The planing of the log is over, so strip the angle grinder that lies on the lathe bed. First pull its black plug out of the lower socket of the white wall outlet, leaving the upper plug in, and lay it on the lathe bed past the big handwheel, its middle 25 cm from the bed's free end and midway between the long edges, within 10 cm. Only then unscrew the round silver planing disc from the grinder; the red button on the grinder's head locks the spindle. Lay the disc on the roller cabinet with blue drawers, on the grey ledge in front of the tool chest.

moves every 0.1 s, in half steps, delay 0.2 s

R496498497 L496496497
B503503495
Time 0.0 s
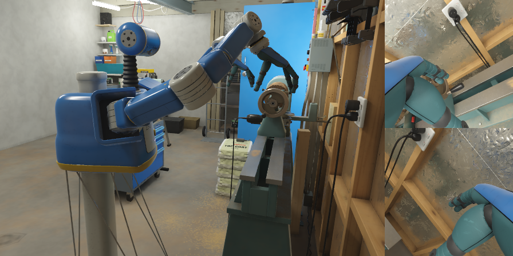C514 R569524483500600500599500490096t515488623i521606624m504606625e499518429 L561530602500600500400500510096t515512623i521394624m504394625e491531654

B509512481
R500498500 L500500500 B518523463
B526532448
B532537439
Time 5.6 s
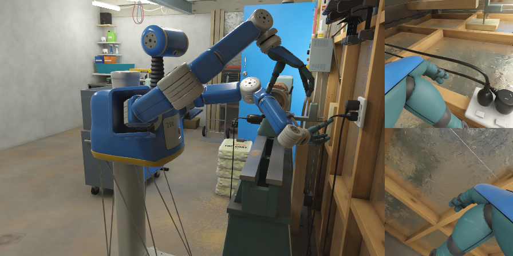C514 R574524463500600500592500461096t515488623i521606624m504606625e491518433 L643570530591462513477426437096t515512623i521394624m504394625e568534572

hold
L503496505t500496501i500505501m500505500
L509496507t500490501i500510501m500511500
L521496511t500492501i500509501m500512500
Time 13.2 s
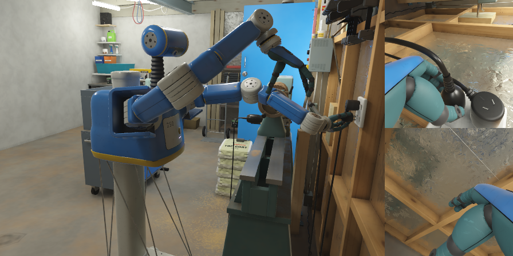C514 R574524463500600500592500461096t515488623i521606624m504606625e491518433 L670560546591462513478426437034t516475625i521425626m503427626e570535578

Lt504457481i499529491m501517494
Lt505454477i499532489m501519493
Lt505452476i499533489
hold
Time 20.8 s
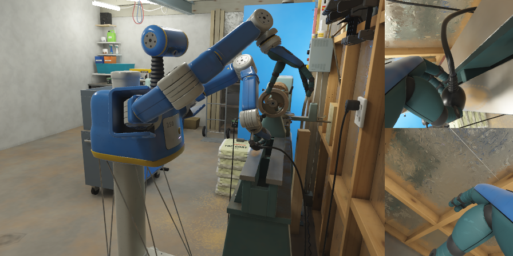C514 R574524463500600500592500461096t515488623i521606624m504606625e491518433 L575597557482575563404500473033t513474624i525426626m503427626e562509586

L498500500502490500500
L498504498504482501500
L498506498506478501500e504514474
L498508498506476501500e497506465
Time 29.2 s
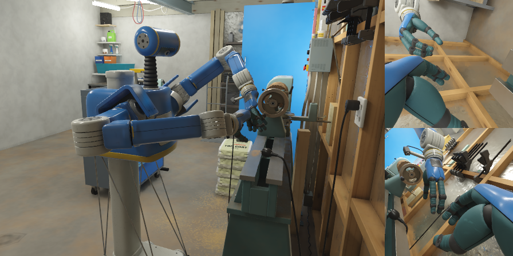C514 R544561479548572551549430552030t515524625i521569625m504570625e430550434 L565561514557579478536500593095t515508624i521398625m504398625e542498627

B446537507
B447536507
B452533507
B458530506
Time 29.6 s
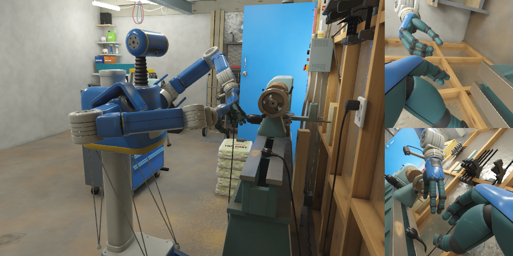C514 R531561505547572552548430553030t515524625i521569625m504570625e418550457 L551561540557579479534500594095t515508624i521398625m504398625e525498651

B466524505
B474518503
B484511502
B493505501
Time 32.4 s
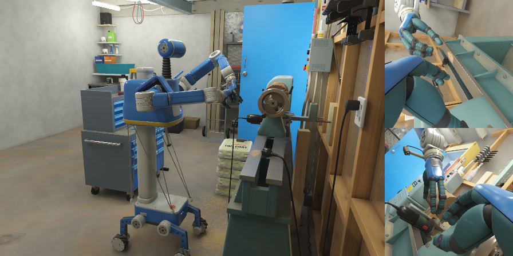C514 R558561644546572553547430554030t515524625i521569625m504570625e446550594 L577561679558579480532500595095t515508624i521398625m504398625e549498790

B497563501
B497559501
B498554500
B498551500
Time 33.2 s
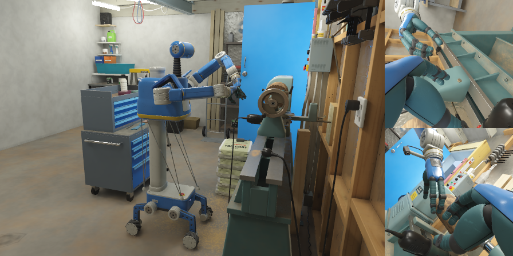C514 R572561690545572552547431554030t515524625i521569625m504570625e460550639 L591561725558579480532500595095t515508624i521398625m504398625e563497835

B499522500
B499516500
B499509500
hold
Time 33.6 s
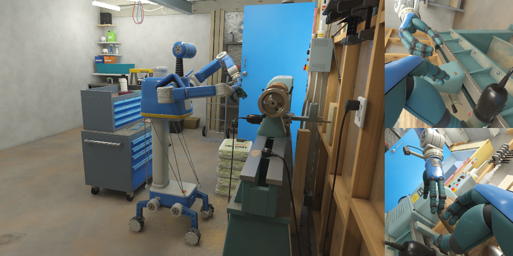C514 R575561700545572552547431554030t515524625i521569625m504570625e463550648 L594561735558579480532500595095t515508624i521398625m504398625e566497844

hold
hold
hold
hold
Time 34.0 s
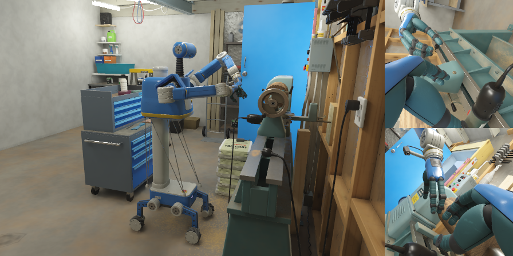C514 R575561699546572553547430554030t515524625i521569625m504570625e463550649 L594561735558579480532500595095t515508624i521398625m504398625e566497845

hold
L504506501
L511516493
L525534483
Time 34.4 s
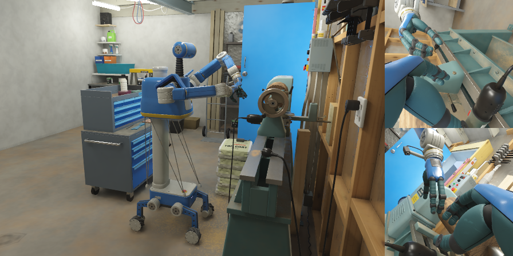C514 R575561699546572553547430554030t515524625i521569625m504570625e463550649 L594561734558579480532500595095t515508624i521398625m504398625e566498845

L534550474
L545564466
L548572460e532544444
L550574462e530548444
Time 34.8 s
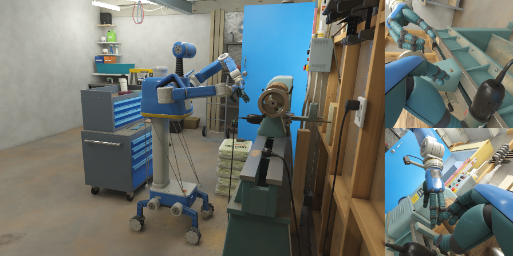C514 R575561699546572553547430554030t515524625i521569625m504570625e463550649 L600570729558579481532500595095t515508624i521398625m504398625e571503838

L547572466498502500500e527550447
L542568473
L537562479
L532558486
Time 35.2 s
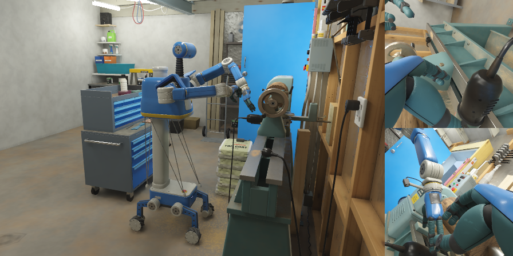C514 R575561699546572553547430554030t515524625i521569625m504570625e463550649 L611587721557580480533500595095t515508624i521398625m504398625e576512828

L529554492
L527552494
L525546493
L521538495e505528476
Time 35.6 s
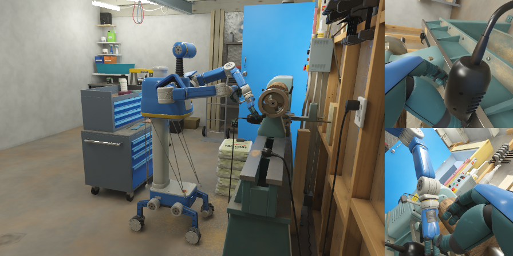C514 R575561699546572553547430554030t515524625i521569625m504570625e463550649 L616596719557579480533500595095t515508624i521398625m504398625e579521823

L514528498
L510516499
L506508501
hold
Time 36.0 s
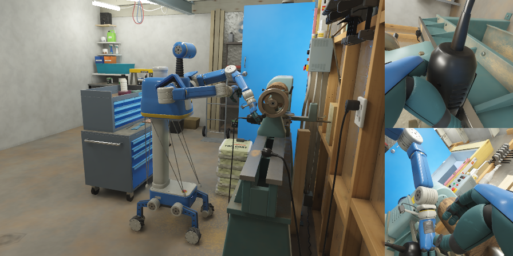C514 R575561699546572553547430554030t515524625i521569625m504570625e463550649 L620603718557579480533500595095t515508624i521398625m504398625e580525820

hold
hold
Lt500493501i500499500m500505500
hold
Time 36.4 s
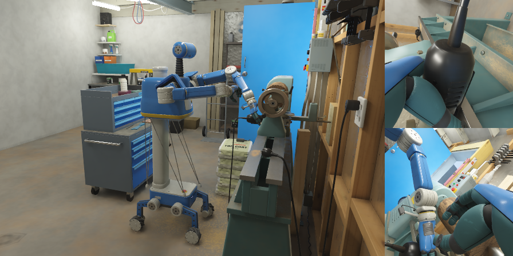C514 R575561699546572553547430554030t515524625i521569625m504570625e463550649 L620604718557579480533501595095t515508624i521398625m504398625e581526820

Li500499500m500505500
Lt500497500m500505500
Lt500497500m500505500
Lm500505500
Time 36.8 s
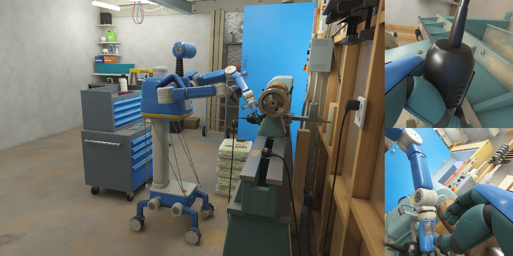C514 R575561699546572553547430554030t515524625i521569625m504570625e463550649 L621604718557579480533500595086t515501625i521397625m504404625e581526820

Lt500497500m500505500
Lm500505500
Lt500498499m500505500
Lt500498499m500505500
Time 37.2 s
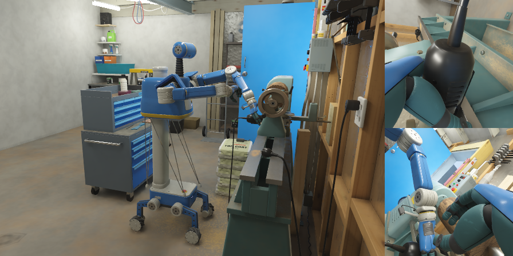C514 R575561699546572553547430554030t515524625i521569625m504570625e463550649 L621604718557579480533501595078t516497625i521396625m504412625e581526820

Lt500497500m500505500
Lt499495500m500505500
Lt500495500m500505500
Lt500496500m500501500
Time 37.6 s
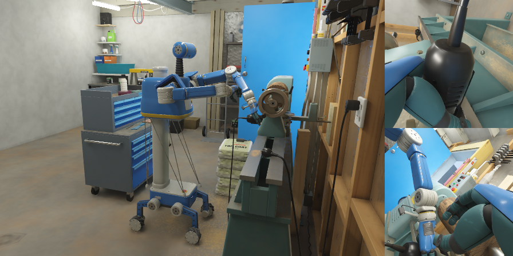C514 R575561699546572553547430554030t515524625i521569625m504570625e463550649 L621604718557579480533501595073t515494624i521396625m505417625e581526820

Lt500496500
Lt500496500
Lt500496500
Lt500497500
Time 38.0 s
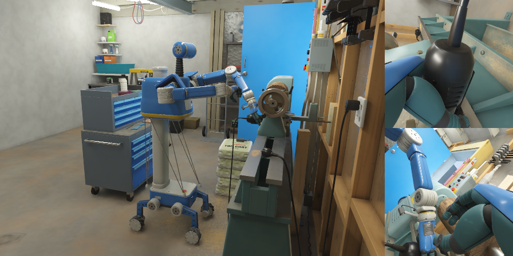C514 R575561699546572553547430554030t515524625i521569625m504570625e463550649 L621604718557579480533501595067t515489624i521396625m505417626e581526820

Lt500497500
Lt500497500
hold
Lt500497500
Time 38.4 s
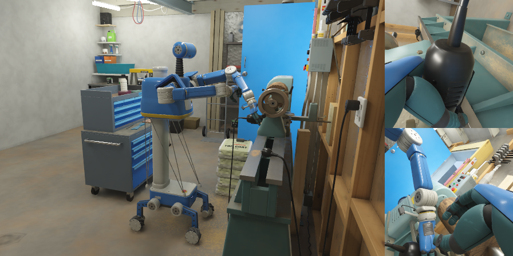C514 R575561699546572553547430554030t515524625i521569625m504570625e463550649 L621604718557579480533501595064t515485624i521396625m505417626e581526820

hold
Lt500492499i500509502m500504499
Lt501477495i499520504m500510498
Lt503463487i499530503m500515496
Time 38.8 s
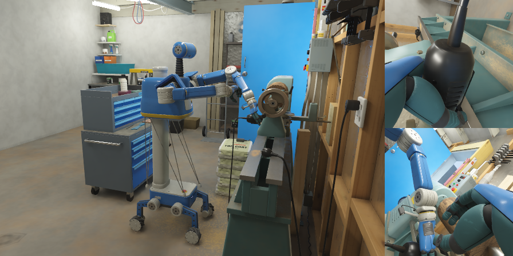C514 R575561699546572553547430554030t515524625i521569625m504570625e463550649 L621604718557579480533501595054t516479624i521402626m505419625e581526820

Lt504464485i499528501m500515496
Lt504461483i500522499m500517496
Li500516497
Li500512498m499516496
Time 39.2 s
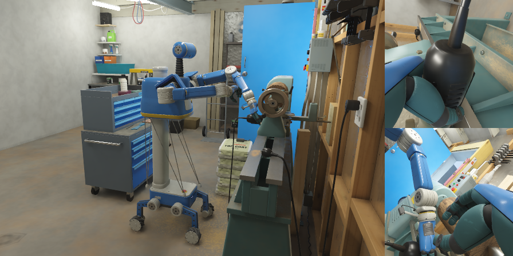C514 R575561699546572553547430554030t515524625i521569625m504570625e463550649 L621604718557580480532500595039t516475623i520420628m505423624e580526820

Li500507499m499517496
Lt505461482m499518495
hold
hold
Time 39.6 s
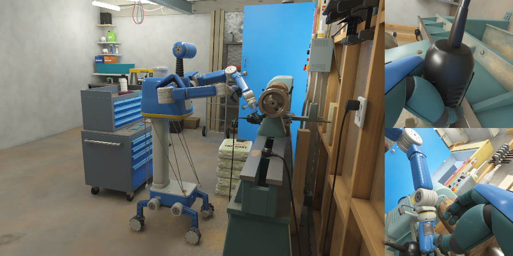C514 R575561699545572553547430554030t515524625i521569625m504570625e463550649 L621604718557580480533500595036t515474623i520422627m505422625e581526820

hold
L498496502
hold
hold
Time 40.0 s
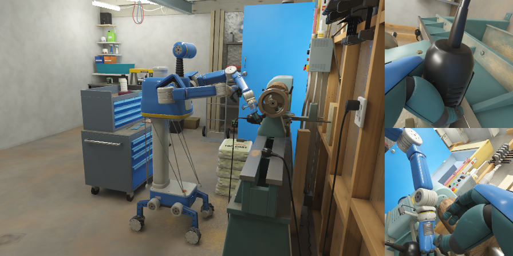C514 R575561699545572553547430554030t515524625i521569625m504570625e463550649 L621604718557580480533501595036t515474623i520422627m505422625e581526820

hold
hold
hold
hold
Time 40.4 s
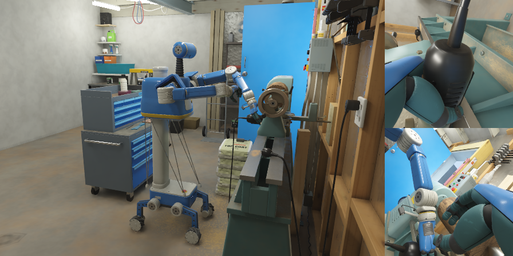C514 R575561699545572553547430554030t515524625i521569625m504570625e463550649 L620604718557580480533501595036t515474623i520422627m505422625e581526820

hold
hold
L495494503
L493488505
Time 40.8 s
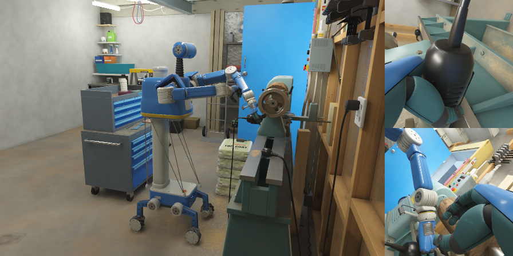C514 R575561699545572553547430554030t515524625i521569625m504570625e463550649 L620604718557580480533501595036t515474623i520422627m505422625e581526820

L487482508499500496500
L476474511
L461468517499500494500t505463483i501509500
L446466525
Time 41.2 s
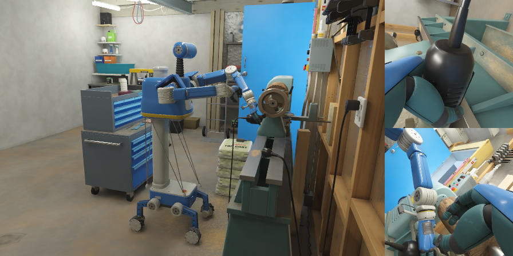C514 R575561699545572553547430554030t515524625i521569625m504570625e463550649 L619604718557580480533500595037t516474623i520422627m505422625e580524821

L433468533497500494500
L422474538
L416480541495500493500
L411476544
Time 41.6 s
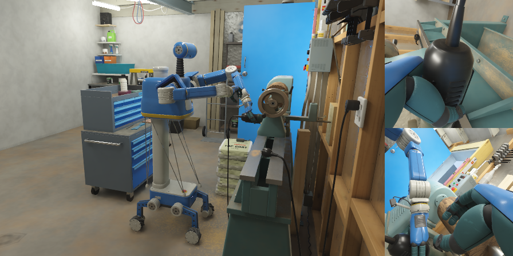C514 R575561699545572553547430554030t515524625i521569625m504570625e463550649 L608602724558579481533499595037t518474623i520421627m506422625e582527831

L409478546t500463484
L411482544497500494500
L411488544t501462483i500516498m498516495
L413490545497500492500
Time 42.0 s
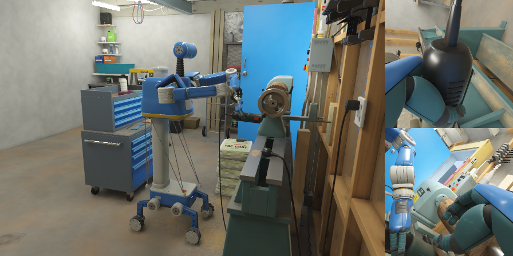C514 R575561699545572553547430554030t515524625i521569625m504570625e463550649 L593601732558579480532500595037t519474623i520421627m507422625e582531841

L417494545497500492500
L427500548497500490500i500512499m497517495
L441506550496500487500
L455510550493502481500e498536532
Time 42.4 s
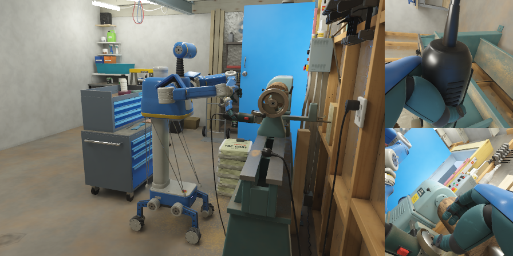C514 R575561699545572553547430554030t515524625i521569625m504570625e463550649 L578603740559578480532500595036t522475623i520425626m509422625e583537847

L467516550493502479500
L479520548493502479500
L497522540493500479500
L508524533491500475500
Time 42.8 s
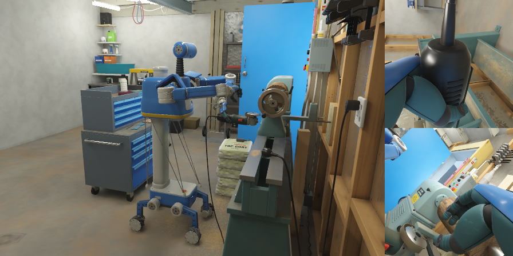C514 R575561699545572553547430554030t515524625i521569625m504570625e463550649 L572609749564574477533501594036t523475623i520425626m508422625e582544854

L514524528494500473500
L515518524493500475500
L512510518493502479500
L506504513495502481500
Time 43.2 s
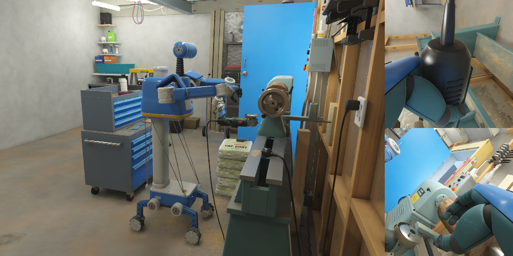C514 R575561699545572553547430554030t515524625i521569625m504570625e463550649 L576616755571567476532500595036t523475623i520425626m508422625e580552860

L501498508
L497490506
hold
L494484503496500487500
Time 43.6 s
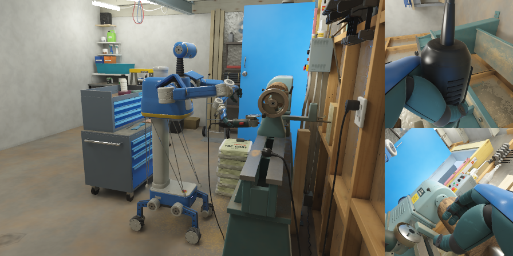C514 R575561699545572553547430554030t515524625i521569625m504570625e463550649 L577619756573564475533500595036t523475623i520425626m508422625e579555862

hold
hold
hold
hold
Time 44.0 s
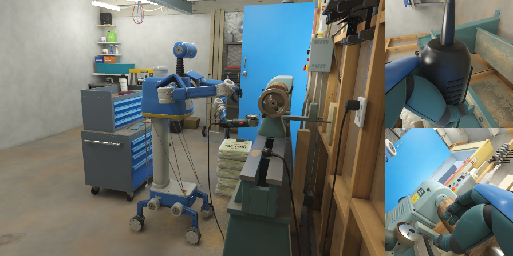C514 R575561699545572553547430554030t515524625i521569625m504570625e463550649 L577618756574563475532500595036t523475623i520425626m508422625e579555863

hold
L500488502498502488500
L506488501498502486500
L512490500500502484500
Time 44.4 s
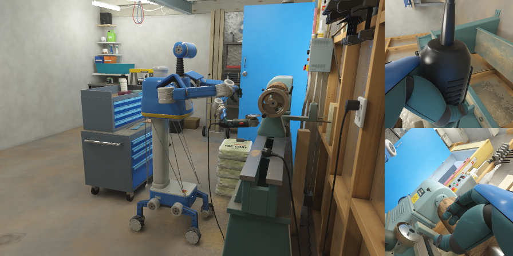C514 R575561699545572553547430554030t515524625i521569625m504570625e463550649 L578618756574563474533500594036t523475623i520425626m508422625e579555863

L518492498500502482500
L518494498500504482500
L520492499500504484500
L516488498498502486500
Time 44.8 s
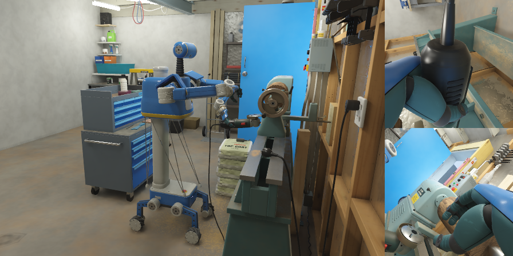C514 R575561699545572553547430554030t515524625i521569625m504570625e463550649 L582620755576560474534496594036t523475623i520425626m508422625e579555862

L512486498498500488500
L508484499e505486495
L508484499e505484493
L512484498e503494496
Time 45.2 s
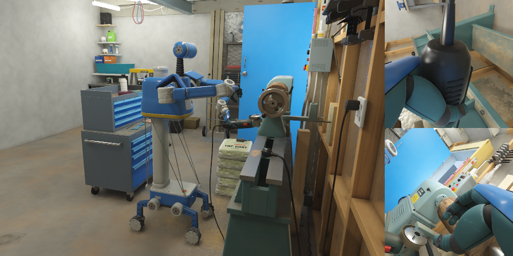C514 R575561699545572553547430554030t515524625i521569625m504570625e463550649 L585620754577559474535495593036t523475623i520425626m508422625e580554861

Re502508500 L515484496e500504500
L521482497e500502502
Re506502501 L525482495e500498500
L529484496e500500500
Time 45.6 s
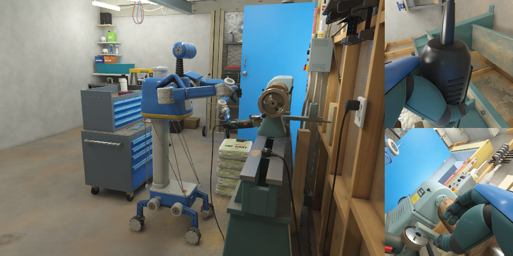C514 R575561699546572553547430554030t515524625i521569625m504570625e463550649 L585619754577559474536495593036t525475623i520425626m509422625e580552860

L531484496t496462483e500500502
Le499496504
Le499496504
Le499496504
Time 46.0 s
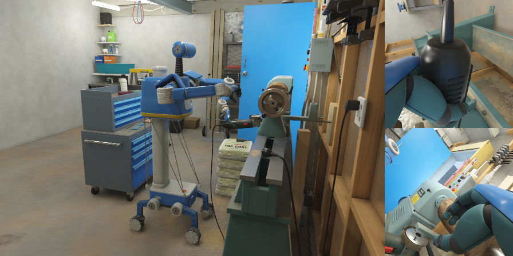C514 R574561699546572553547430554030t515524625i521569625m504570625e463551649 L585619753576559473537495593036t526475623i520425626m509422625e580552860

Le499498504
Le499498504
Re502500498 L531486498497496490500e500504502
Le499498504
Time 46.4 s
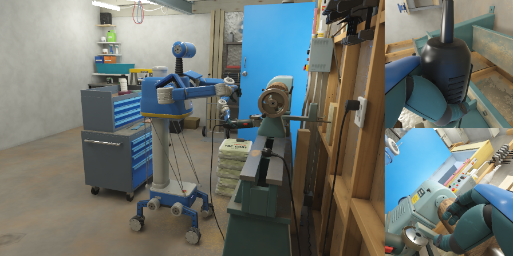C514 R574561699546572553547430554030t515524625i521569625m504570625e463551649 L585619753576558473537495593036t527475623i520425626m509422625e580552860

R504498503 Le499496504
R507494505504502501500 Le498494502
R516486512510504499500e512502500 Le497496504
R530476520516506498500e522502499 Le499498504
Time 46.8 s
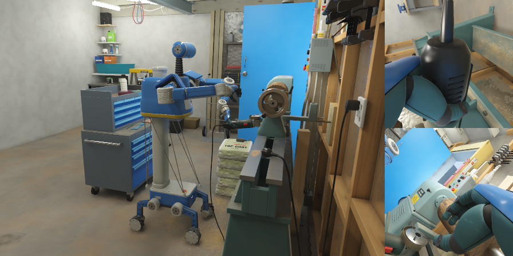C514 R575560700546571553547429553030t515524625i521569625m504570625e463551649 L585619753577558472537495593036t527475623i520425626m509422625e580552860

R543466528524508499500e534506501 Le499498504
R551458537530510500500e544508500 Le499498504
R560452545536512503500e552508503 Le499498504
R569450554541514508500e562506505 Le499498504
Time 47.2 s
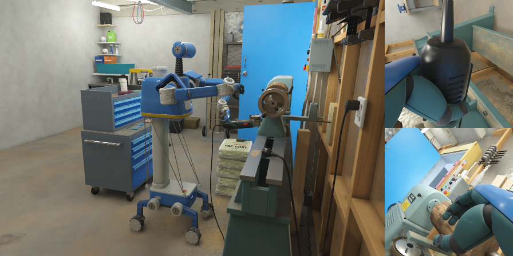C514 R583553706549561562549422537030t515524625i521569625m504570625e469552649 L585619753577558472537495593036t527475623i520425626m509422625e580552860

R576450561545516512500e574502508 Le499498504
R581454570544516518500e581494513 Le499498504
R582462580541516526500e588486518 Le499498504
R582474592538518533500 Le499498504
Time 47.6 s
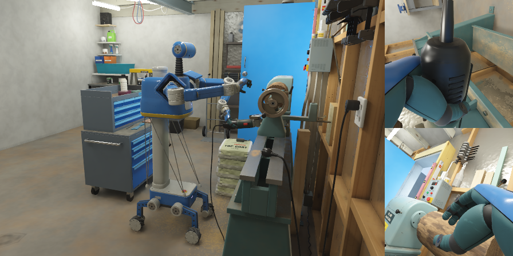C514 R595544716551547572557419512030t515524625i521569625m504570625e482551650 L585619753577558472537495593036t527475623i520425626m509422625e580552860

R579490602533520541500 Le499498504
R570508609526520548500e597454542 Le498506502
R557526613515520553500e594444549
R543548613504522557500e591434559
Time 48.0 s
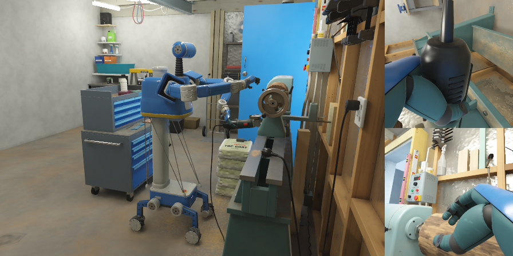C514 R612542737548544576579440485030t515524625i521569625m504570625e501545656 L585619753577558472537495593036t527475623i520425626m509422625e580552860

R528564605492524557500e582420566
R510576590482528556500e573414573
R493582568473530553500e560412577
R480582544465532550500e550412580
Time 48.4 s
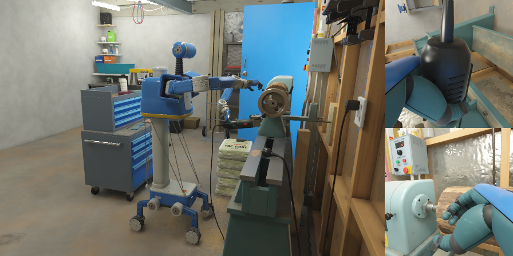C514 R616554755540561568591468475030t515524625i521569625m504570625e517531668 L585619753577558472538495593036t527475623i520425626m509422625e580552860

R471576518459534545500e537412582
R464564497456534540500e527414582
R461552478455534534500e517422579
R458538466456534528500e510430574
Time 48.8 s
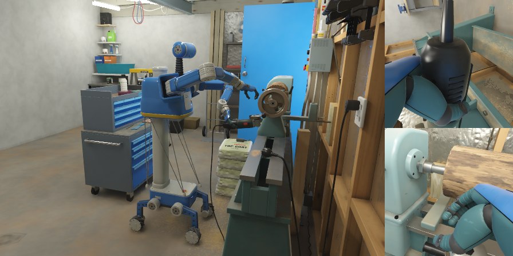C514 R611570759530586542591488459030t515524625i521569625m504570625e525515683 L586619754576558472538495593036t527475623i520425626m509422625e580552860

R461526460459532523500e505442565
R465514459465528517500e500450557
R471506462470522512500e497460548
R478500469477518509500e497470536
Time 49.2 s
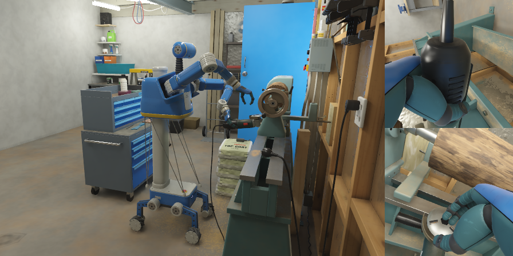C514 R602576751521597511582489444030t515524625i521569625m504570625e526502696 L586619754576558472538495592036t527475623i520425626m509422625e580552860

R485498478485512506500e499482524
R494498487492506503500
hold
hold
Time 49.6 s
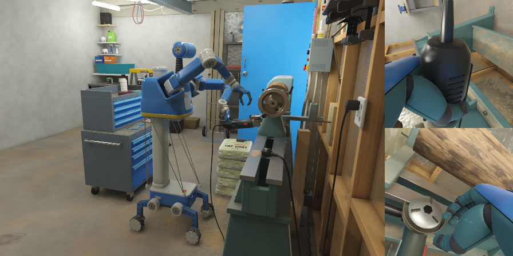C514 R599576746517598498577485438030t515524625i521569625m504570625e525498701 L586619754576558472538495592036t527475623i520425626m509422625e580552860

hold
hold
hold
R503500496
